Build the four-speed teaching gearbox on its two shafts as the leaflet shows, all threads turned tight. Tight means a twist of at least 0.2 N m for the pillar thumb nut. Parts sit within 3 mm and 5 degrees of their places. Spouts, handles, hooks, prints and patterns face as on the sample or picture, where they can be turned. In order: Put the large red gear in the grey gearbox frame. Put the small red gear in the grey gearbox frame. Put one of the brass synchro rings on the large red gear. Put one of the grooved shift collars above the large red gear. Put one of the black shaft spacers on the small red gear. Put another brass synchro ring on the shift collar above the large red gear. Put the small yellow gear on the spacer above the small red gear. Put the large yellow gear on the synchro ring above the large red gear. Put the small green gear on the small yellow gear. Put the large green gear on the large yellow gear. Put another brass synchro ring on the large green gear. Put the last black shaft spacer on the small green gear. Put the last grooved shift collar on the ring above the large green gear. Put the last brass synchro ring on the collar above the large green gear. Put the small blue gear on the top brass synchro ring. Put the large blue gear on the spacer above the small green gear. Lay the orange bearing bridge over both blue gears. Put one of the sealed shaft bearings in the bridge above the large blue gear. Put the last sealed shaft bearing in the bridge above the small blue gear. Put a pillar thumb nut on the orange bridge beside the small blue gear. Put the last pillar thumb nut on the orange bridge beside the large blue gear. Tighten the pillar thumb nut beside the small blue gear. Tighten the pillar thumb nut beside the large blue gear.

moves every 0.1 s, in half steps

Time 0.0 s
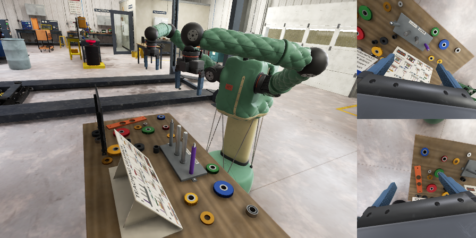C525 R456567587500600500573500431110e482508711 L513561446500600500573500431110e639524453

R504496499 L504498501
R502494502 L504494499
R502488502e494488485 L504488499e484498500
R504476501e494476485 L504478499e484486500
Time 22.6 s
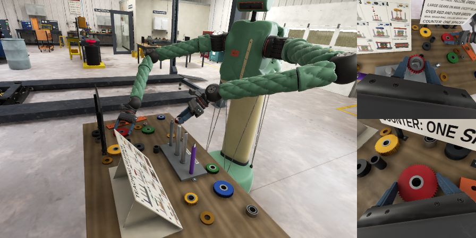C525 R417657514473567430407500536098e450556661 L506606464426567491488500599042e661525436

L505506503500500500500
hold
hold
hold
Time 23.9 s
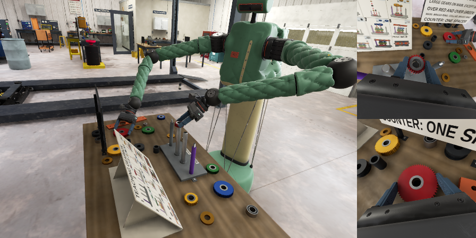C525 R417657514473567430407500536098e450556662 L506611464426567491487500599042e661529436

L502508500
L502508502
L504506501
hold
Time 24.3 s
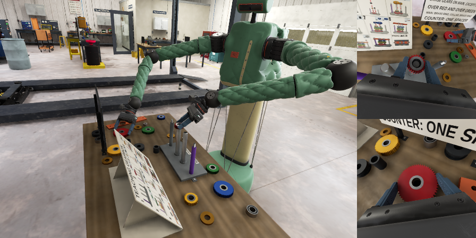C525 R417657515473567430407500536098e450556662 L506613464426567491488500599042e661531437

hold
hold
L502508500e484500500
L502524502
L504546501
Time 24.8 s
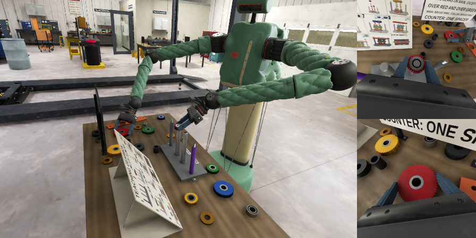C525 R417657515473567430407500536098e450557662 L506614464426567491488500599042e660532437

L504562501
L504570501e481548507
L504570499
L504566501500502500500
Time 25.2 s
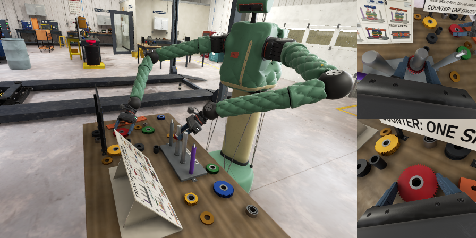C525 R417657515473567430407500536098e450556662 L506630464426567491488500599042e659542438

L504564501
L502556502e479544511
L504554501e479540511
L504546501e481538511
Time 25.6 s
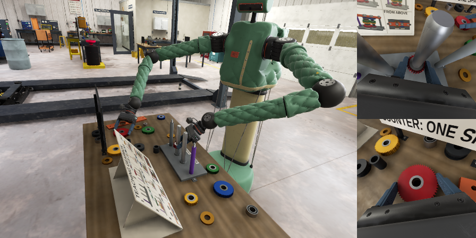C525 R417657515473567430407500536098e450556662 L506643464426567492489500599042e657552440

L504544501e488546512
L504530501e492542511
L504520501e494538511
L504508501e493522507
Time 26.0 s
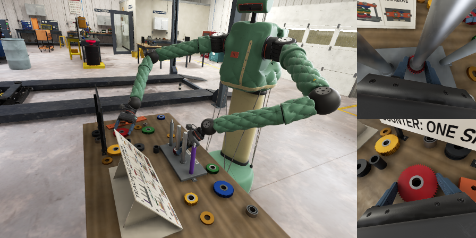C525 R418658515473567430407500536098e450556662 L506651464426567491488500599042e658560442

L504502501502500500510e488504502
L502498502502500500506e486498500
Le486496500
hold
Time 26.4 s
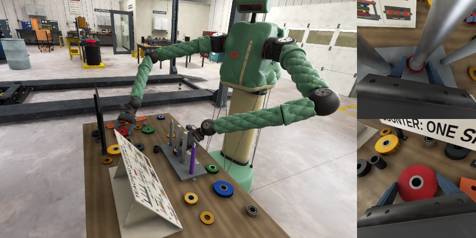C525 R418658515474567430407500536098e450556662 L506652464426567492488499599052e658561442

hold
hold
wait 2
R504486499 L504486501
R504472499 L504470501
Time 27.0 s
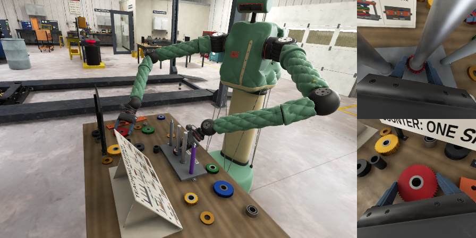C525 R418658515474567431407500536098e450556662 L506652464426567492488499599048e659561442

R507444495502502500500 L502446500
R517416491506506499500e487442478 L504424499e492448487
R532402483513510494500 L504402501e494434485
R545392475519516491500 L505392503e492428485
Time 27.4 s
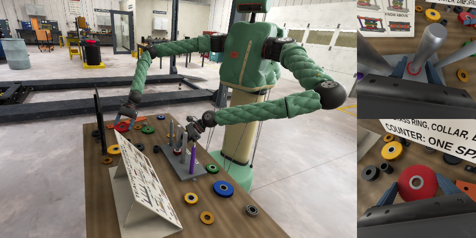C525 R420645513473572436408500540098e447545660 L506636464426567492488499599048e661551439

R554396466521520491500 L504392501e492426487
R559404461519522491500 L502390500e492426489
R562410455511522492500 L502398500e495428491
R566412450505524495500 L504406497e493438495
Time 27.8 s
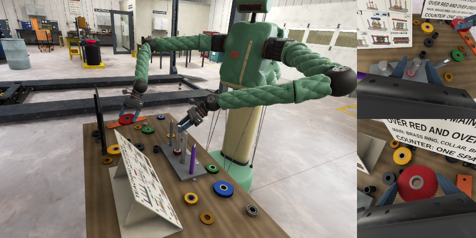C525 R431627505469582452416500554098e446533650 L506614464426567492488499599048e663535437

R567416448500526500500 L509426480500498500500e503446495
R571416443497528505500 L518440457500494498500
R573426443495528505500 L528466431499490496500
R574428441494526503500 L534476410501488496526e520474499
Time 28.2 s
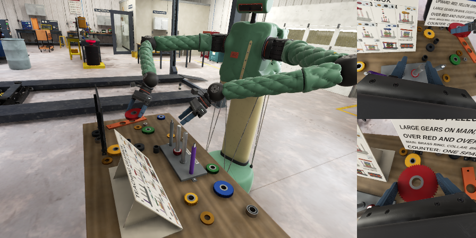C525 R444613494459582459428499569098e447530637 L509602456428568489484500599048e667526436

R578432440498528500500 L540490397501486496500e518476499
R581440442500528500500 L540498399501484494500e514482498
R586446441500528498500 L539506395501480492500e504490499
R587452443498530498500e520500430 L538514398503476490500e492494499
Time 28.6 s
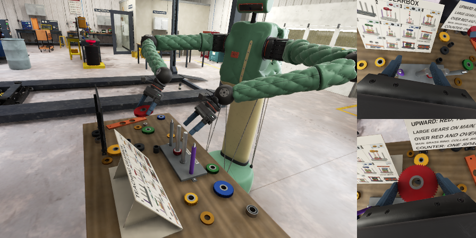C525 R460603482453582468444499583098e451527618 L516602433432571481473499596074e674521436

R589460443498532500500e543508381 L534526402503476490500e486500498
R591468444499534504500e552502371 L533532404503480490500
R593468442497534507500e560502370 L531536405503484492500
R591474446497534507500e562512384 L531538407503488493500
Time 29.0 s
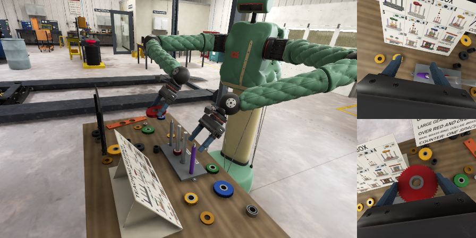C525 R478597469445581480466500594098e460527595 L523609411441577474459499591074e675521436

R592482448497532508500e572516381 L528540411501492494500
R592490450496530513500e578518384 L528544413499492496500
R592496450496530515500e590526380 L526548413500494498500
R590502453496528517500e593528390 L526552417500494498500
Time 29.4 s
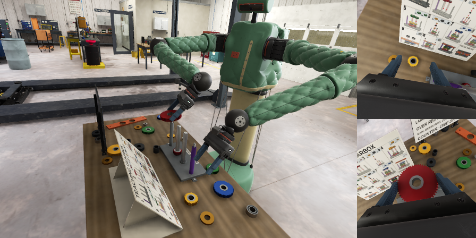C525 R497597458435576493489499599098e474529572 L529620391445579472454499589074e673524436

R581510458496524517500e594516397 L523554420
R572518463498522516500e599498401 L524564428498494500500
R551526474500516514500e584506423 L523570436498492500500
R536528485499510510500e563522448 L519574451500492500500
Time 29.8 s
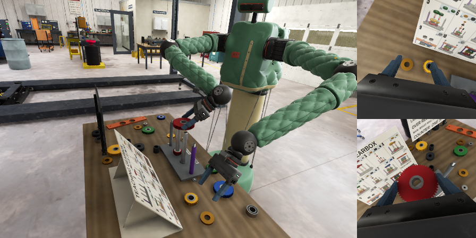C525 R512602449427568504505499600098e491530554 L533634375446579470450499587074e668531436

R516526496e540528468 L510566470
R506514501 L506556487
R503502504 L504540499498498498500
R503492504 L502518502
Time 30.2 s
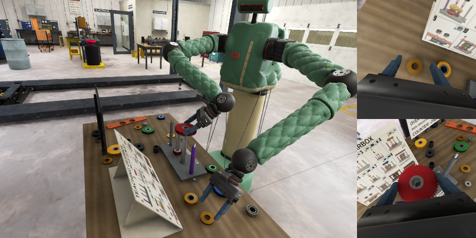C525 R514608448426567505507500600098e494533552 L535647369447579469448499585074e664539437

L503506506
L503500506
hold
hold
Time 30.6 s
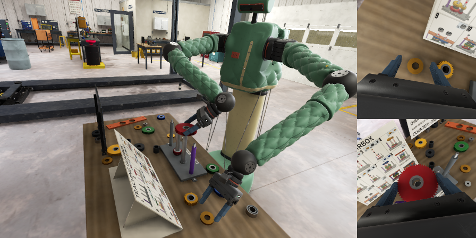C525 R514608448426567505507500600098e494533551 L535649369448579468448500585074e663540437

hold
hold
R501490504
R499490506
R499490506
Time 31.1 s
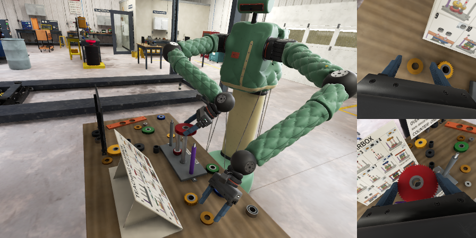C525 R514608448426567505507500600098e494533552 L535649369448579468448500585074e663540437

hold
hold
hold
R503494504501502504500
R503498504
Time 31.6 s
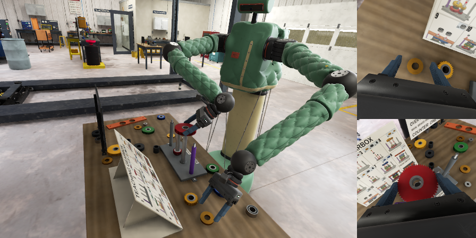C525 R513608448426567506507500600098e494533551 L535649369448579468448500585074e663540437

R503500504
R501500504
R503500504
R503500504
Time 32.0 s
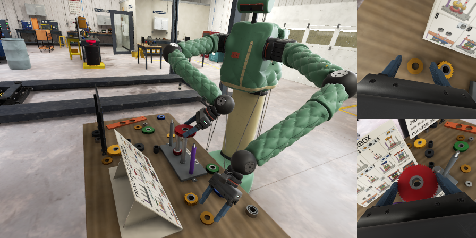C525 R513610448426567506507500600098e494534551 L535649369448579468448500585074e663540437

R503500504
R501502504
R501502504
R501500504
